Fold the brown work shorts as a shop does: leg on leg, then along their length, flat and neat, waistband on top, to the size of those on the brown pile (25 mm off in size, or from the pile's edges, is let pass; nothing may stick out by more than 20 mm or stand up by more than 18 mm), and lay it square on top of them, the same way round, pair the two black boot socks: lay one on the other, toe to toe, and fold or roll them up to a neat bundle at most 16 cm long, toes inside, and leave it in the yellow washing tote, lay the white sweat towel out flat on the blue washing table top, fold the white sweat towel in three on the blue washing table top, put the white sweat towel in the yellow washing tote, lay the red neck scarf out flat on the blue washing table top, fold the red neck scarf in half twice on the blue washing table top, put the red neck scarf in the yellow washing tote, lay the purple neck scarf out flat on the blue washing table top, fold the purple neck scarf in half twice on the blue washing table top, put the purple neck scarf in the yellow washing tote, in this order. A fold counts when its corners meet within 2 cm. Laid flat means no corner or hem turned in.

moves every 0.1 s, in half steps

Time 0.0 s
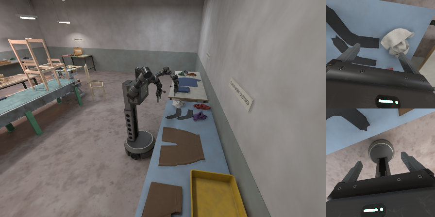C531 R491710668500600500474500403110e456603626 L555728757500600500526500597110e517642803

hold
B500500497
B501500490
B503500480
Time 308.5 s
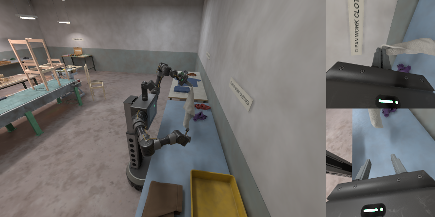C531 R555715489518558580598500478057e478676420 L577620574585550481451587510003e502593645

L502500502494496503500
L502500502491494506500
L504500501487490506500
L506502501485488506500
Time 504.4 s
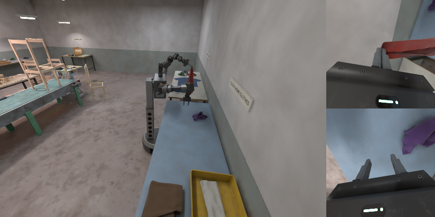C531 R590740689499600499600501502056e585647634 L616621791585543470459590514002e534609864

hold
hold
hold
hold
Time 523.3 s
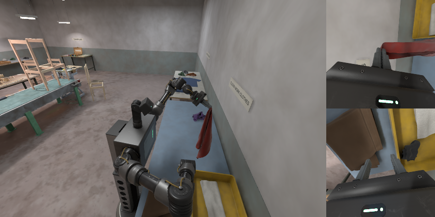C531 R541740373499600500597501477056e522647321 L591621465575543450464590524002e530610557

hold
hold
hold
hold
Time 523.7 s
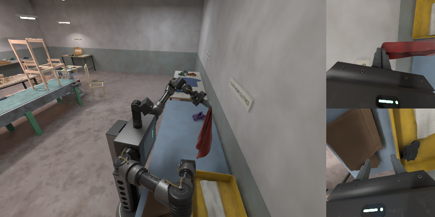C531 R541740373499600500597501477056e522647321 L591621465575543450464590524002e530610557

hold
hold
hold
hold
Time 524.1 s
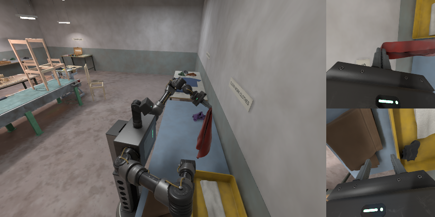C531 R541740373499600500597501477056e522647321 L591621465575543450464590524002e530610557

hold
hold
hold
hold
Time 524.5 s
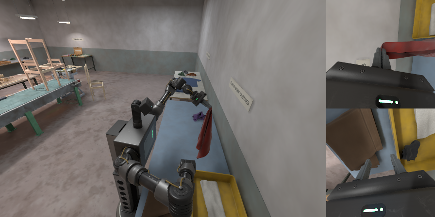C531 R541740373499600500597501477056e522647321 L591621465575543450464590524002e530610557

hold
hold
hold
hold
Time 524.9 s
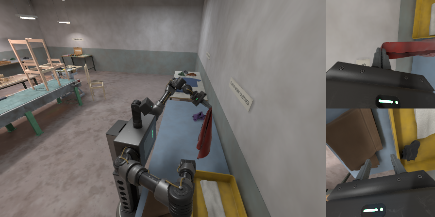C531 R541740373499600500597501477056e522647321 L591621465575543450464590524002e530610557

hold
hold
R500504500 L500502500
R500516500e500516500 L500516500e500516500
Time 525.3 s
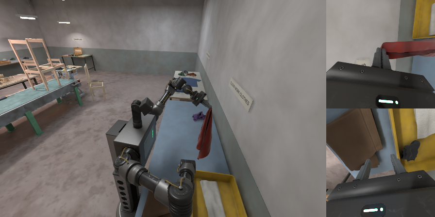C531 R541740373499600500597501477056e522647321 L591621465575543450464590524002e530610557

R500532500e500534500 L500534500e500534500
R500546500e500546500 L500546500e500546502
R500550500e502550500 L500550500e500548502
R500548500e500546500 L500548500e500546502
